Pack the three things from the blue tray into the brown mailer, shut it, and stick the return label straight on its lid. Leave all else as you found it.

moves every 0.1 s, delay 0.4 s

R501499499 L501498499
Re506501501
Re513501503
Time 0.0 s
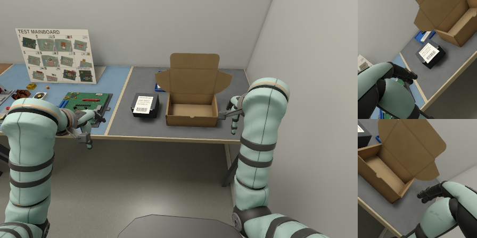C551 R541603333500600500507500600081t513490603i518589604m503590605e544616266 L434606322500600500493500400081t513510603i518411604m503410605e408617257

Re516501503
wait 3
B500500499
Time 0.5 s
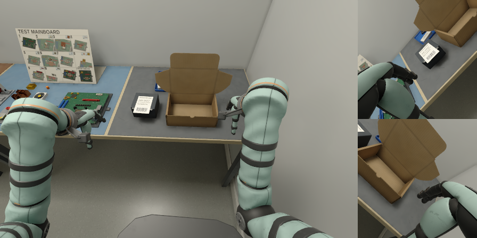C551 R541603333500600500507500600081t513490603i518589604m503590605e546616266 L434606322500600500493500400081t513510603i518411604m503410605e408617258

B504501492
B510504479
B516506464
B522508451
B527510441
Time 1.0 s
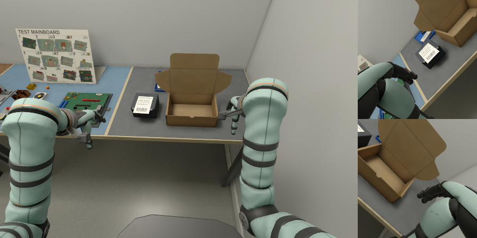C551 R541603333500600500507500600081t513490603i518589604m503590605e548616267 L434606322500600500493500400081t513510603i518411604m503410605e408617257

B531511434
B532511430
B532510430
R502498498 B531510433
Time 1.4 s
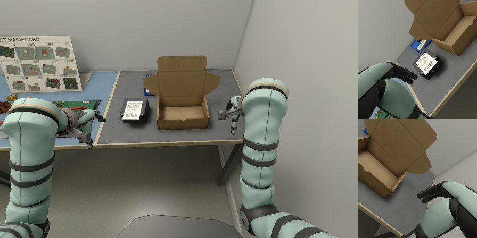C551 R541603334500600500507500600081t513490603i518589604m503590605e549616268 L434606323500600500493500400081t513510603i518411604m503410605e408617259

B528509439
B523508449
B518506462
B511504475
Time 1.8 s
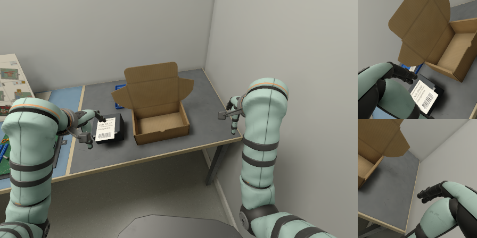C551 R541603333500600500507500600081t513490603i518589604m503590605e549616266 L434606322500600500493500400081t513510603i518411604m503410605e409617257

B504502490
hold
hold
hold
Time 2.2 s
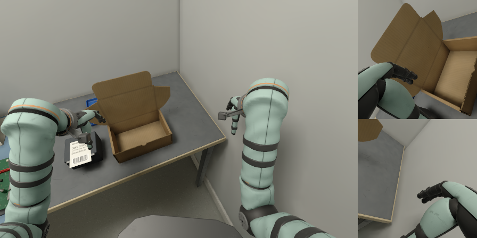C551 R541603333500600500507500600081t513490603i518589604m503590605e548616265 L434606322500600499493499400081t513510603i518411604m503410605e408617256

hold
hold
hold
hold
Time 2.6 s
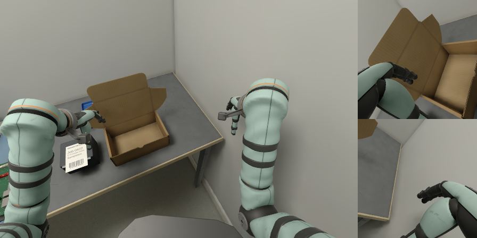C551 R541602333500600500507500600081t513490603i518589604m503590605e548616267 L434606322500600500493500400081t513510603i518411604m503410605e408617258

hold
L499504501500494500500e499501497
L498511504500488500500e504504494
L497515505500485500500
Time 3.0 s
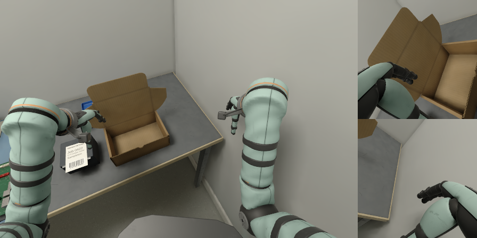C551 R541603333500600500507500600081t513490603i518589604m503590605e548616266 L434606322500600500493500400081t513510603i518411604m503410605e408617257

L496517505500484500500
L496517506501483501500
L496517506501483501500
L497517505500483500500
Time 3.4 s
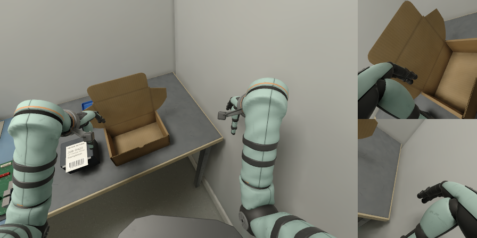C551 R541603333500600500507500600081t513490603i518589604m503590605e548616267 L433608323500600500502500400081t513510603i518411604m503410605e408617256

L496517505500483500500
L496517506500483500500
L496517506501483501500
L496516506501483501500
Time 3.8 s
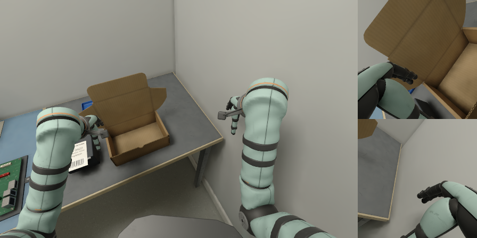C551 R541603333500600500507500600081t513490603i518589604m503590605e548616267 L431617326500600500527500404081t513510603i518411604m503410605e413620253

L496516506500482500500
L496517506500483500500e510502504
L496517505500484500500e507501503
L497513504501486500500
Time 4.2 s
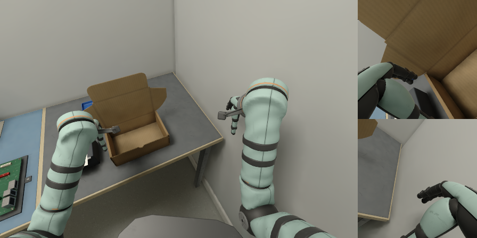C551 R541603333500600500507500600081t513490603i518589604m503590605e548616267 L429625329500600500552500414081t513510603i518411604m503410605e417622252

L498509503501489501500
L499505501500494501500
hold
L500498499
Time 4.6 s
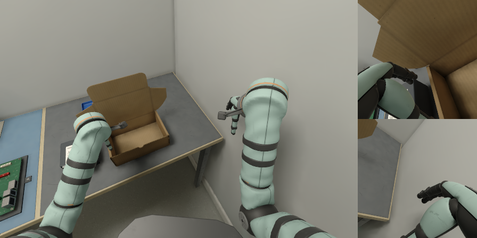C551 R541603333500600500507500600081t513490603i518589604m503590605e548616267 L427633332500600499572499431081t513510603i518411604m503410605e422623253

hold
hold
hold
L501497499
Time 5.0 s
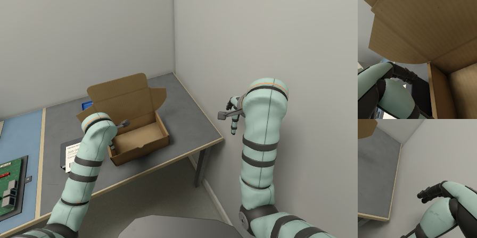C551 R541603333500600500507500600081t513490603i518589604m503590605e548616267 L426636333499600500579500439081t513510603i518411604m503410605e424624254

hold
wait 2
L500510498
L501521499
L501523500500502500500
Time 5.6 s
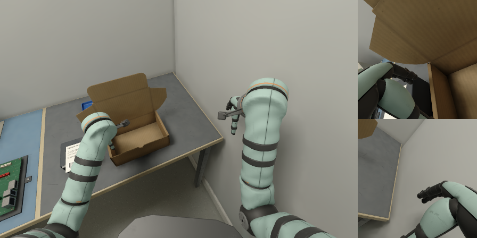C551 R541603333500600500507500600081t513490603i518589604m503590605e548616267 L426636333499600500579500439081t513510603i518411604m503410605e425624254

L501519502500505499500e481496497
L501510506500511499500
L501502510501516500500
L501498511501518500500
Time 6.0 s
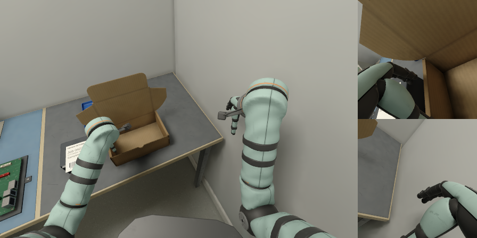C551 R541603333500600500507500600081t513490603i518589604m503590605e548616267 L426642333499600500579500438081t513510603i518411604m503410605e423624252

L502498512500518499500
L502498512500518499500
L502498513500519500500
L504498517500519500500e479483514
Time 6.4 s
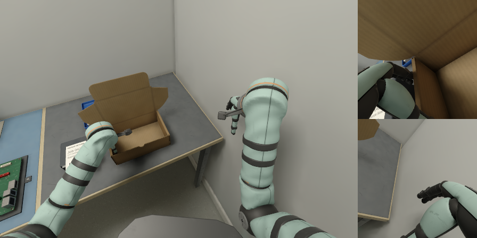C551 R541603333500600500507500600081t513490603i518589604m503590605e548616267 L426647337499600500566501425081t513510603i517411604m503410605e413621252

L506498520500519500500
L507498522501519500500
L508498523501519499500
L510498523500519499500
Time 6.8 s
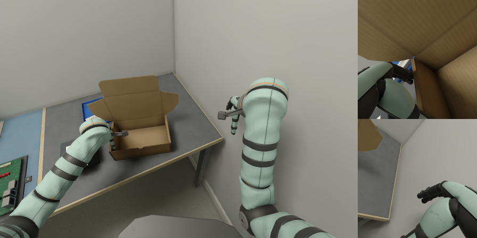C551 R541603333500600500507500600081t513490603i518589604m503590605e548616267 L427647343499600500542500409081t514511603i517411604m503410605e404615256

L511498522500518500500
L513498522500518500500t499500500
L514498522500519499500
L515497522501519499500
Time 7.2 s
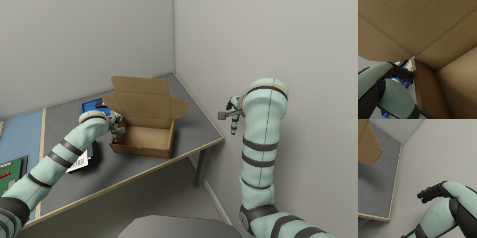C551 R541603333500600500507500600081t513490603i518589604m503590605e548616266 L430647353500600500515500401081t513511603i517411604m503410605e398608264

L516498522501519500500
L518498521500519500500
L520498520500518500500
L521498519501518500500
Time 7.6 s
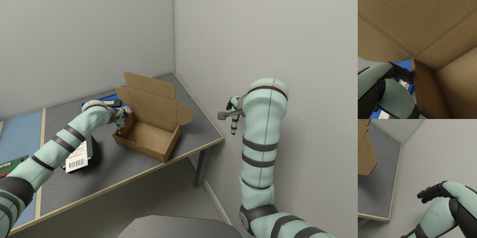C551 R541603333500600500507500600081t513490603i518589604m503590605e548616266 L436647364500600500486500401081t513511603i517411604m503410605e398603274

L521498518501519500500i501500500
L523497518501519500500
L524497517500519500500
L523498516500518500500
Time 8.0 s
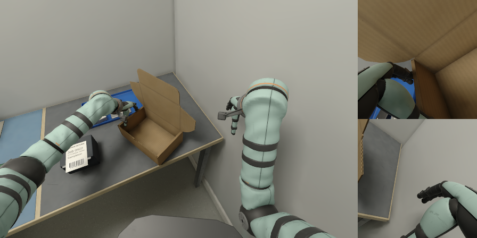C551 R541603333500600500507500600081t513490603i518589604m503590605e548616266 L444647373500600500459500409081t513511603i517411604m503410605e403598284

L521497513501515500500
L513495507501505500500
L504493501500495501500
L500489498500492501500
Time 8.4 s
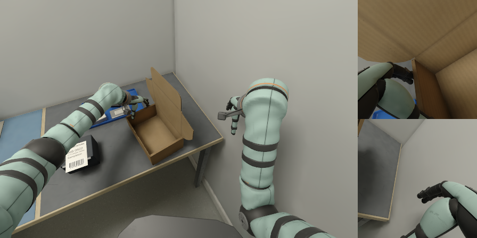C551 R541603333500600500507500600081t513490603i518589604m503590605e548616266 L453647382500600500435500424081t513511603i518411604m503410605e414593295

L500484498501492500500
L500477498501494500500i499500500
L500473499500496500500
L500481499
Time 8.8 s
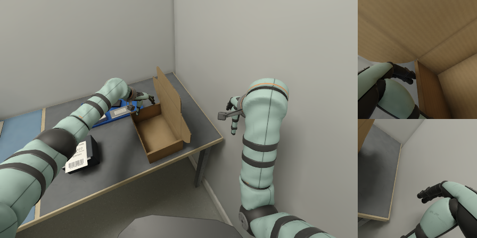C551 R541603333500600500507500600081t513490603i518589604m503590605e548616266 L457645385500600500432500426081t513511603i518411604m503410605e421590300

hold
hold
hold
B502504500
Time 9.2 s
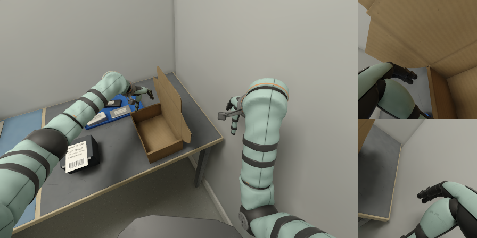C551 R541603333500600500507500600081t513490603i518589604m503590605e548616266 L457636385500600500439500421081t513511603i518411604m503410605e416589299

B508514501
B516527501
B523537502
B525541502
B523538502
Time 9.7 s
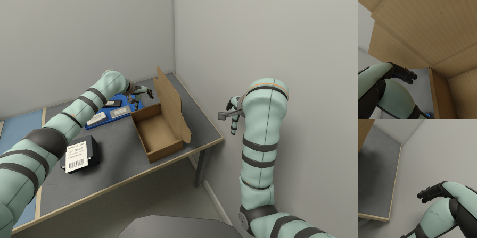C551 R540603333500600500507500600081t513490603i518589604m503590605e547616266 L457635385500600500438500421081t513511603i517411604m503410605e415589300

B517529501
B509514501
hold
hold
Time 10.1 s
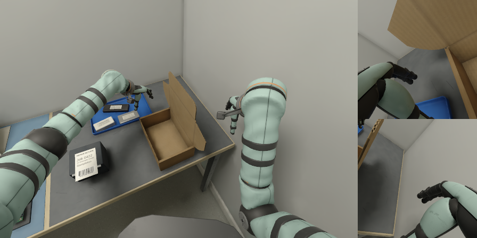C551 R540603334500600500507500600081t513490603i518589604m503590605e548616267 L457636385500600500439500421081t513511603i517411604m503410605e416588299

hold
hold
hold
hold
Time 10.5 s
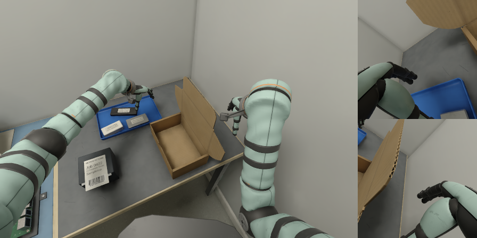C551 R542603332501600500507500600081t513490603i518589604m503590605e550616264 L459636384501600500438500421081t513511603i517411604m503410605e418589297

hold
hold
hold
L491498501500493500500t500499500i500501500m500501500
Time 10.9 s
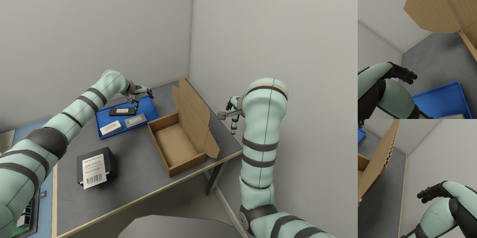C551 R541603333500600500507500600081t513490603i518589604m503590605e548616266 L457636385500600500438500421081t513511603i517411604m503410605e416588299

L479499505500487500500t500494501i500506501m500507500
L474500506500484500500t500491501i500512501m500512500
L473499506500483500500t500492501i500507501m500511500
L473498506500482500500t500493500i500505500m500505500
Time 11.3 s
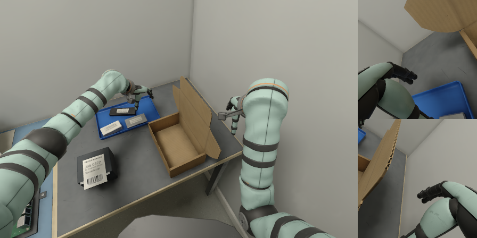C551 R541603333500600500507500600081t513490603i518589604m503590605e548616266 L457635385500600500438500421081t513511603i517411604m503410605e415589299

L474499506500482501500t500498500i500501500m499500500
L474499506500482501500t500491501i500506500m500502500
L474500506501482500500t500498500i500502500m500502500
L473509506501483500500t500493500i500503500
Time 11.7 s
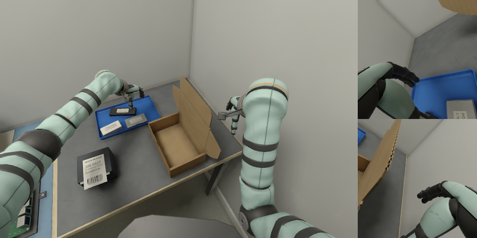C551 R541603333500600500507500600081t513490603i518589604m503590605e548616266 L447636387500600500458500409070t513503604i517421605m503421605e412588297

L473519506500484501500t500502500i500499500
L479523504500487501500t500502500
L486522502500492501500
L493513501500496501500
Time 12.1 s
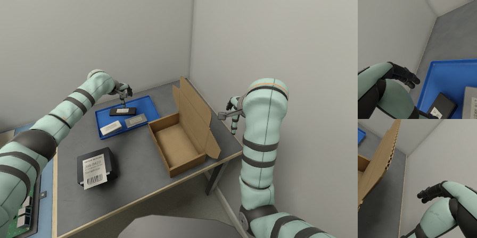C551 R541603333500600500507500600081t513490603i518589604m503590605e548616266 L435636391500600500485500401060t513496605i517425605m503423605e410588297

L499503499
hold
hold
hold
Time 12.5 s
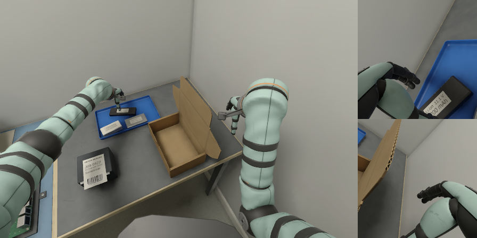C551 R541603333500600500507500600081t513490603i518589604m503590605e548616266 L425646393500600500504500400061t513497605i517424605m503424605e414589298

L501498499
L501505499
L501518499
L501525498
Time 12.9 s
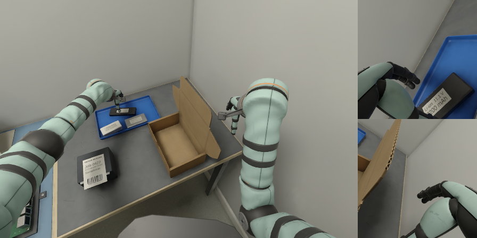C551 R541603333500600500507500600081t513490603i518589604m503590605e548616266 L425648393500600500505500400061t513497605i517424605m503424605e414589298

L502524498
L501516499
hold
L500499498
